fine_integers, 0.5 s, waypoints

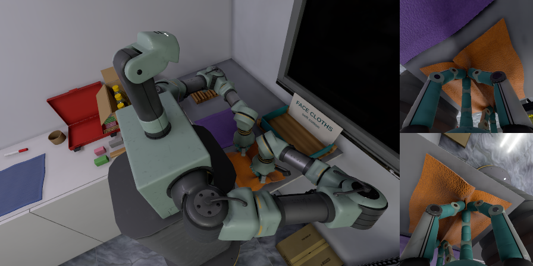R 350 -70 40, 0 0 -100, -100 4 0, 5, tips 0 -12 144, 8 5 143, -9 4 143. L 356 77 41, 0 -1 -100, 100 -6 0, 5, tips 0 11 144, 7 -5 143, -9 -5 144. Base. Camera 20 -358 851, 19 61 -77, 90 -43 -12
34962,-6998,4009,-21731,22677,96,458,0,-1172,14439,801,465,14285,-891,428,14325,35574,7745,4113,22812,21558,-106,450,0,1107,14433,725,-527,14274,-941,-513,14364,0,0,0

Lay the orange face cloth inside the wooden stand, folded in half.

38042,-5763,12967,-22074,22457,10,387,0,381,13532,-1086,-622,12956,1066,-632,12959,38240,9003,13005,22401,22078,27,405,0,-533,13503,-1077,574,12969,993,609,12938,10,1,0
